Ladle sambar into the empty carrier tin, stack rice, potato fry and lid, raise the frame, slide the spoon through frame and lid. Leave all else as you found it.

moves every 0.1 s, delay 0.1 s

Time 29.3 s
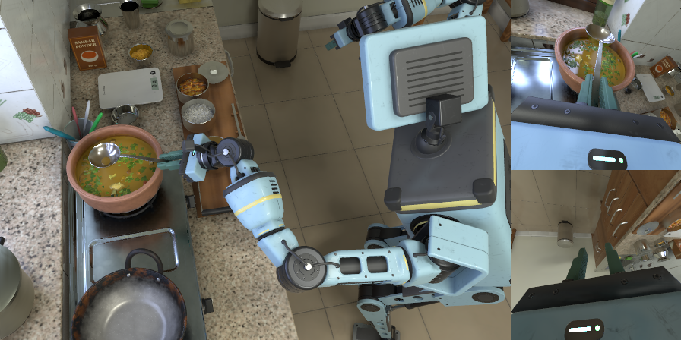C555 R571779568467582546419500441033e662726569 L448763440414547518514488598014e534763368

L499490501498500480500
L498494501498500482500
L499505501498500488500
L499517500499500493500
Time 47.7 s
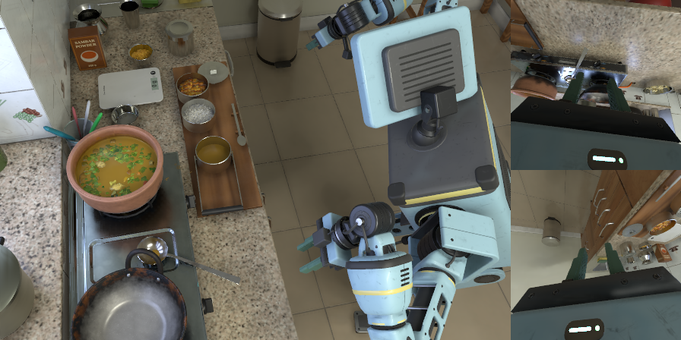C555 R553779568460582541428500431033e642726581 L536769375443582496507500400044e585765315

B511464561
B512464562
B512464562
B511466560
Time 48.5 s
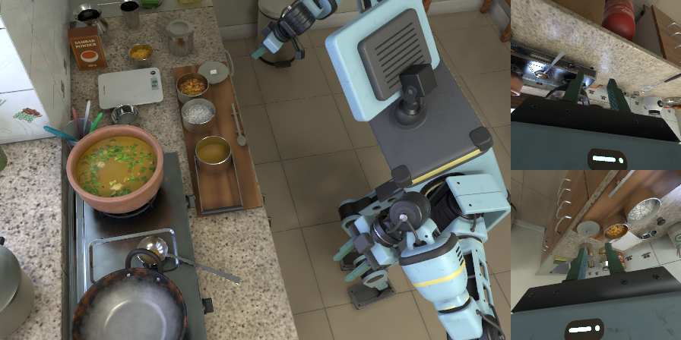C555 R508779557449582525456500410033e588726599 L559769370448582476541500409044e625765330

B505483530
B504488522
B502493512
hold
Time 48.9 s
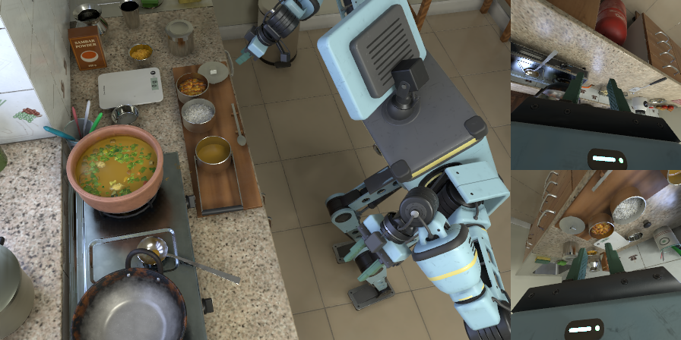C555 R497779551447582520465500406033e572726601 L565769370450582471549499413044e635765336

hold
hold
hold
hold
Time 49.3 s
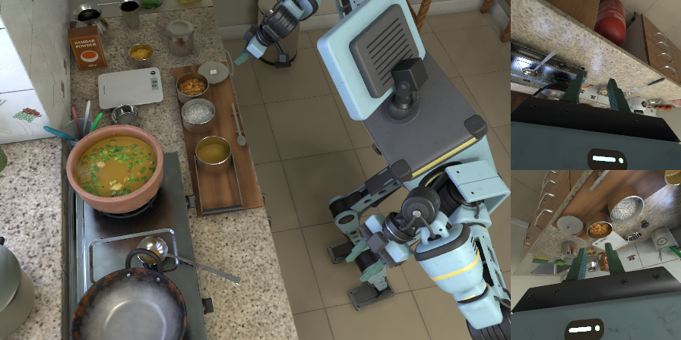C555 R496779550446582520466500406033e571726601 L566769370450582471550500413044e636765337

hold
hold
R500500502499501500500
R498500506498502500500
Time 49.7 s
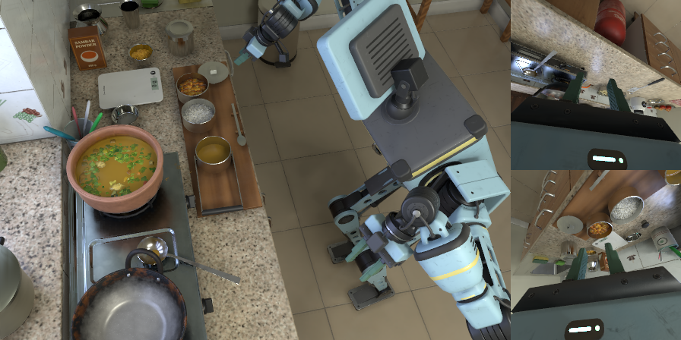C555 R496779550446582520466500406033e571726601 L566769370450582471550499413044e636765337

R497500511498504500500
R497501514497505499500
R497501517495506499500
R496502520494507498500
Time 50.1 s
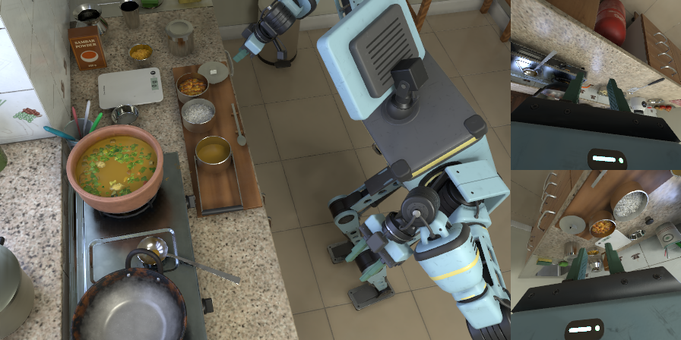C555 R495779554448583519461497408033e572729604 L566769370450582471550500413044e636765337

R496504522494507498500e506515512
R496507523493508498500
R496510523492508497500
R496513523491508496500e503526513
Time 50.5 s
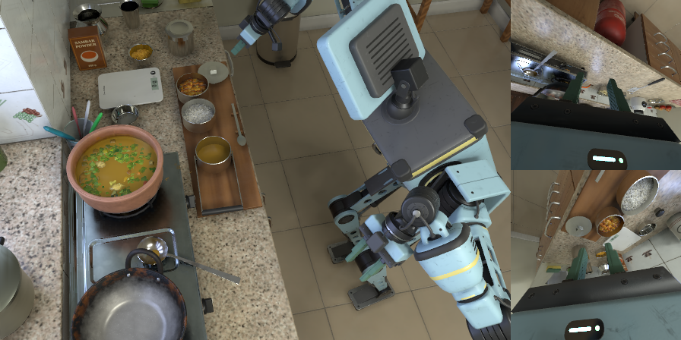C555 R494781565452586516450488414033e575739611 L566769370450582471550500413044e636765337

R495516522490508495500e500530513
R495519519490508495500e498530511
R495521515490507494500e495530509
R494524510490505493500e492532507
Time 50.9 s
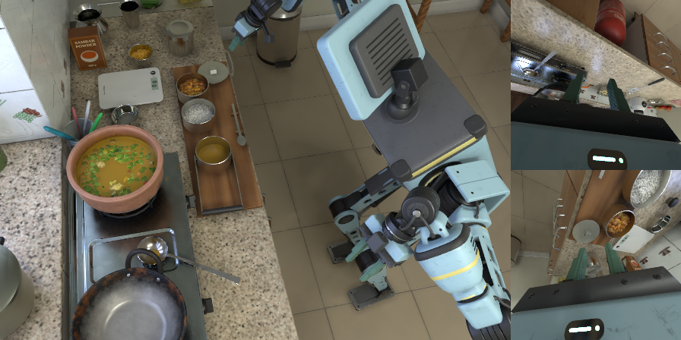C555 R492789573460591507439479423033e575752616 L566769370450582471550500413044e636765337

R493526505491504492500e487532504
R492527500491503492500e485533502
R492527495492501492500e483530499
R491526490493500492500e480527496
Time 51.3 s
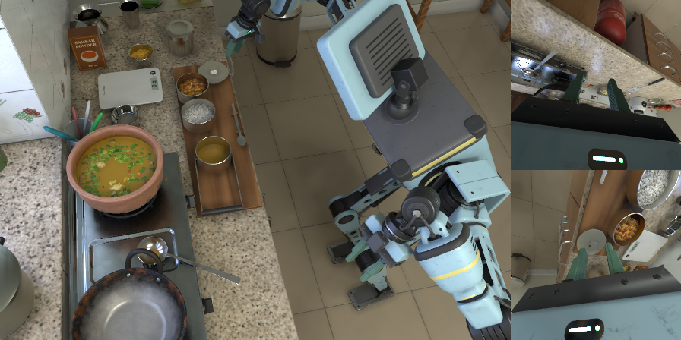C555 R489798575469595497434476429033e571762617 L566769370450582471550500413044e636765337

R490525485494498492500e477524494
R489522481495497492500
R490519478496496492500e474518487 Le500500501
R490516477497496493500e474513486 Le500500501
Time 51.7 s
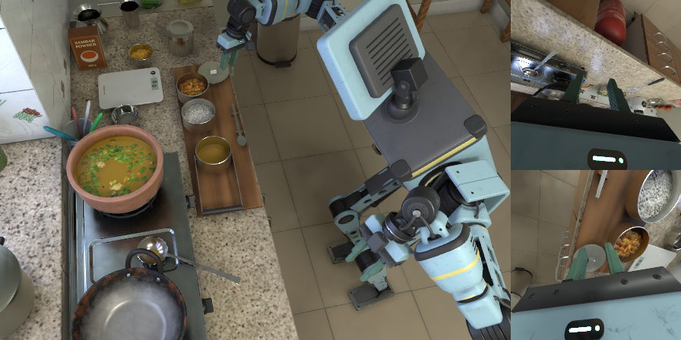C555 R485809569480597486433477430033e561773614 L566769370450582471550500413044e636765337

R489512476499495494500e473508485
R489509476501495495500e473504483
R490504476502495495500e474499482
R491502478503495496500e475497481
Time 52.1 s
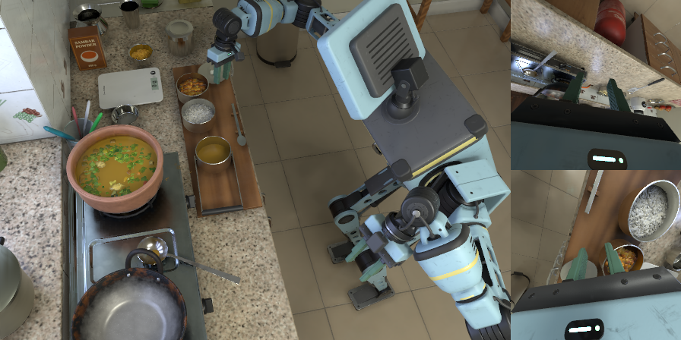C555 R480814559491598483436482426033e549777608 L566769370451582471550499413044e635766337

R491500481504495497500e478495482 Le502498500
R491498483504495497500e481492483
R492495485504496498500e482489483
R493494487505496499500e484490484
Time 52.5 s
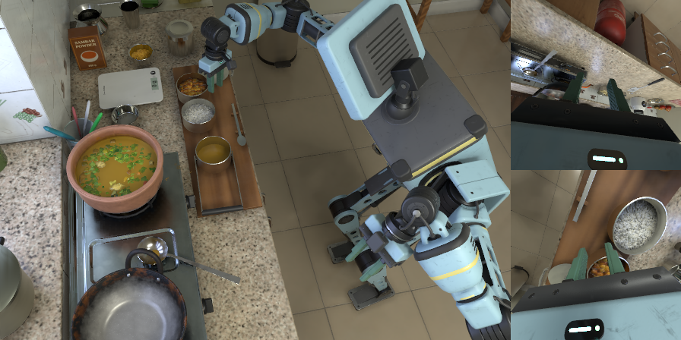C555 R476814550498599488441489420033e540775600 L566769370450582471550500413044e635765337

R493493490505497500500e487490486
R494493492505498500500e489489488
R495494494504498500500e492490491
R496495495503498500500e493493492
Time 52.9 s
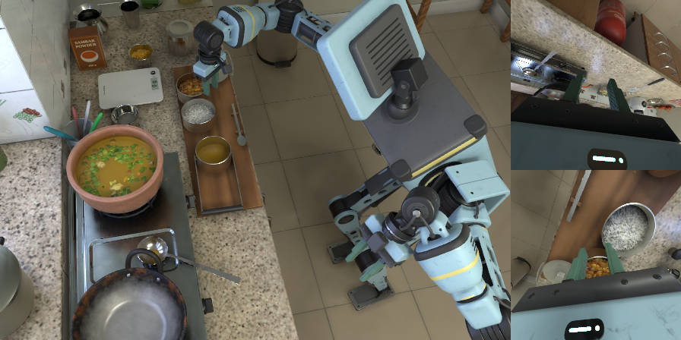C555 R472811546500600496445497417033e533769594 L566769370450582471550499413044e635765337

R497495497503499500500e496493492
R498496498
R499498499501500500500
hold
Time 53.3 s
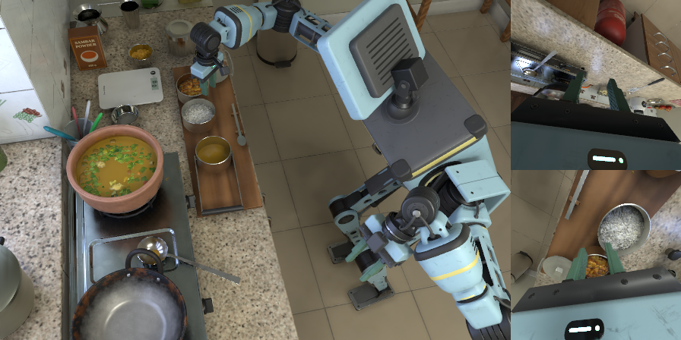C555 R471809544500600500446500416033e532767592 L566769370450582471550499413044e636765337

hold
R500502499500500500494
R499512498
R498522496500500500496
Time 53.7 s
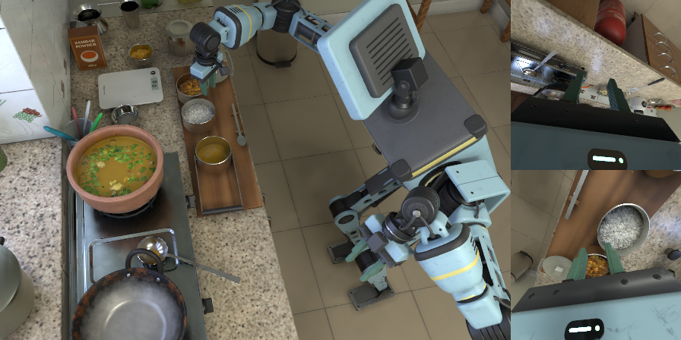C555 R471810544500600500446500416027e531768591 L566769370450582471550499413044e636765337

R497527496
R498527497
R499525499
R500521500
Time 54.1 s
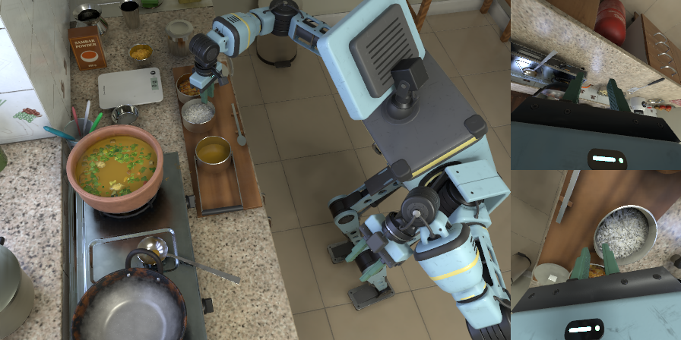C555 R470820543500600500446500416024e531771591 L566769370450582471550499413044e636765337

R500512500
hold
hold
R500500500500499500477
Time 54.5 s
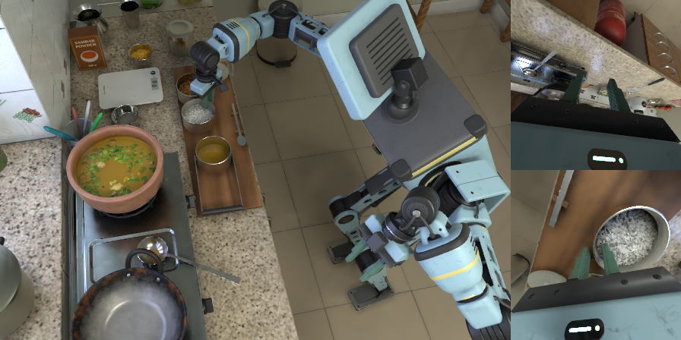C555 R470826543500600500446500416024e531773591 L566769370450582471550499413044e636765337

R500500500
R500500500500500500500
hold
hold
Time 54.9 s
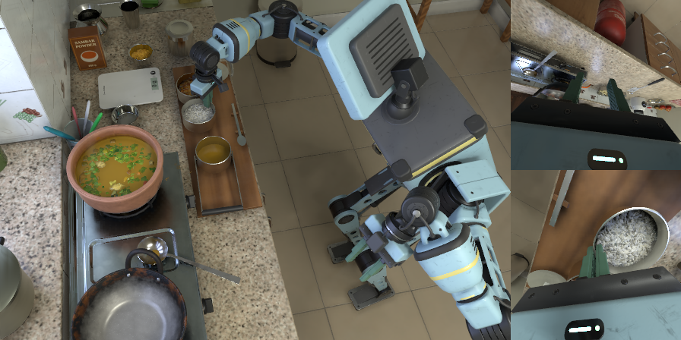C555 R470826543500600500446500416003e531773591 L566769370450582471550499413044e636765337

hold
R500484499e500491500
R502467497
R506454487
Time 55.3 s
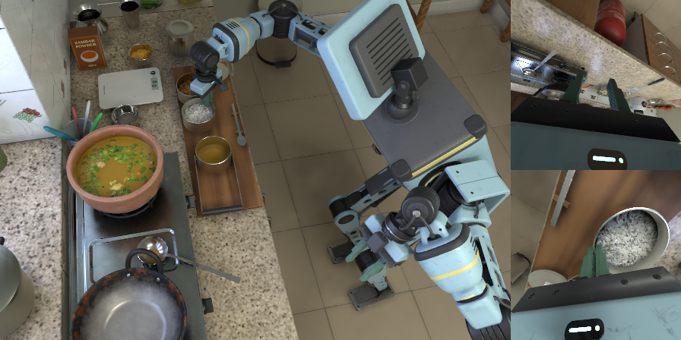C555 R470824543501600501446501416003e531771591 L566769370451582471550499413044e635765337

R511454475499500500500
R516468460
R520487450
R522499445e487494477
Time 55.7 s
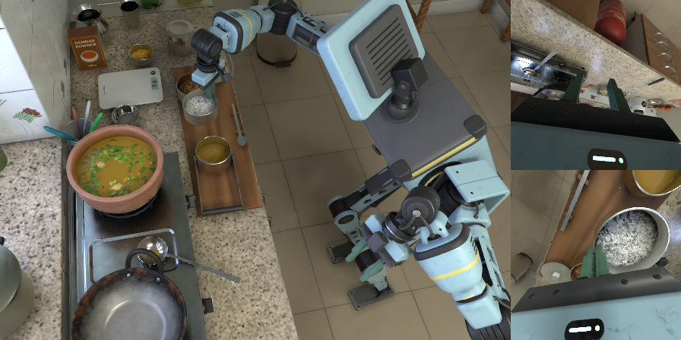C555 R475806530500600500446500416003e526766584 L566769370450582471550499413044e635765337

R522502446e487494475
R521501451e488495475
R517501460
R509500477
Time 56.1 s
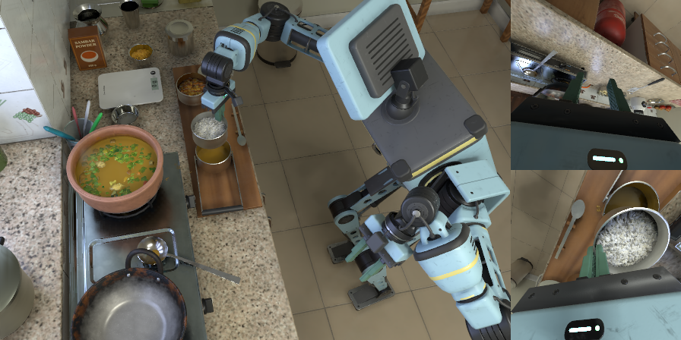C555 R483807508500600501446501416003e520763573 L566769370450582471550499413044e635765337

hold
R500499500
hold
R500500499
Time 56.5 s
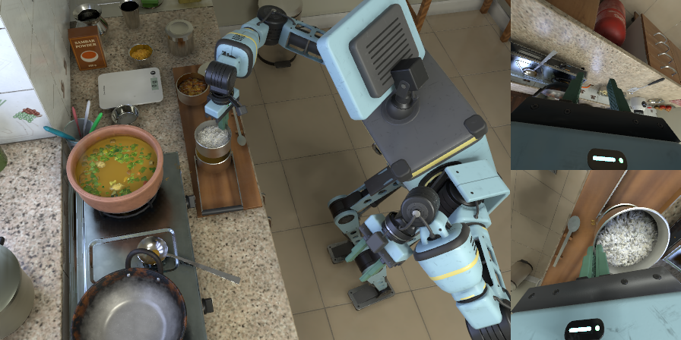C555 R485807504500600500446500416003e520764572 L566769370450582471550499413044e636765337

R499504497
R498509496
R499510497
R500509498
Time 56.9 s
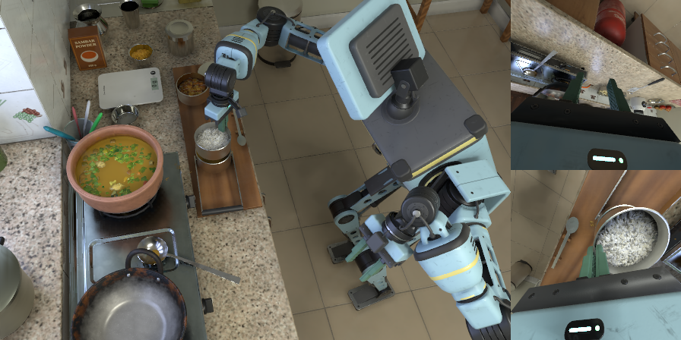C555 R484810503500600500446500416003e519765571 L566769370450582471550499413044e636765337

R500508499
R500507500
hold
hold
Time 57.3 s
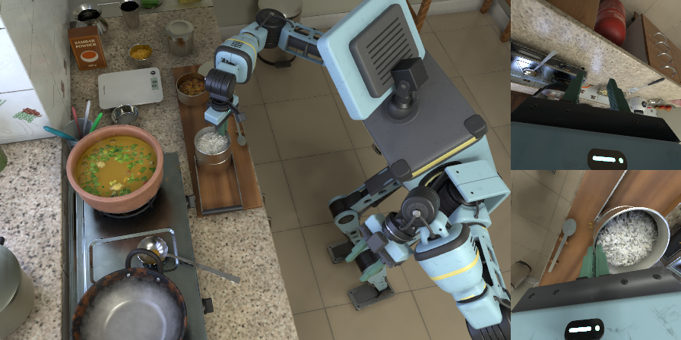C555 R484813502500600500446500416003e519766571 L566769370450582471550499413044e636765337

hold
R500503500500500500519
hold
hold
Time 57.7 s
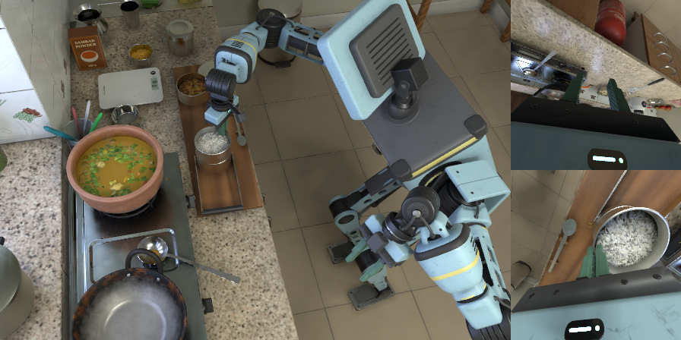C555 R484813502500600500446500416003e519766571 L566769370450582471550500413044e636765337

hold
R499495501
R499480502
R495476514
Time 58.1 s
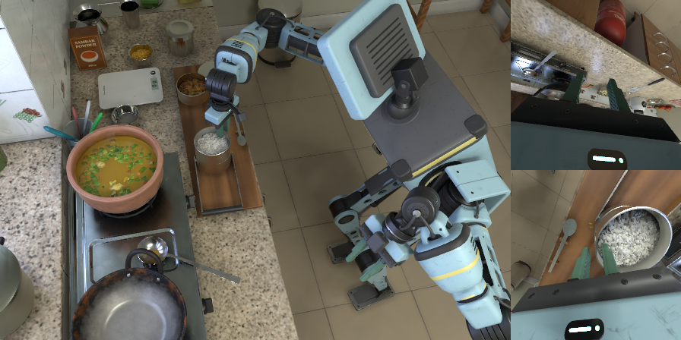C555 R484813503500600500446500416022e519766571 L566769370450582471550499413044e636765337

R488487535e510495521
R482501551500500500503e515502532
R480507558e517507534
R479509559e518506531
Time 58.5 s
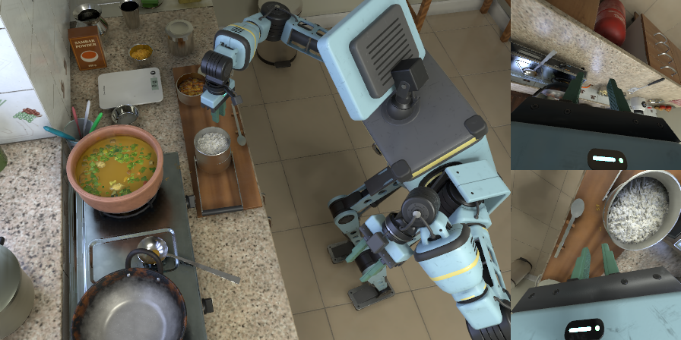C555 R479807519500600500446500416025e525765583 L566769370450582471550500413044e636765337

R479509558
R480509558500500500500
R480509559
R479509559500500500503
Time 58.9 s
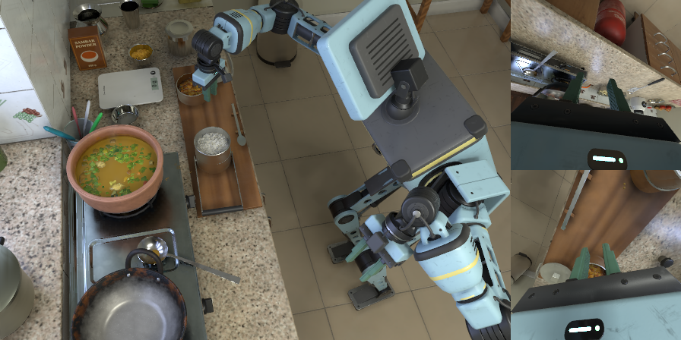C555 R472811541500600499446500416025e531767591 L566769370450582471550500413044e635765337

R479509558
R481508553e506501509
R484507546e505499505
R489504531
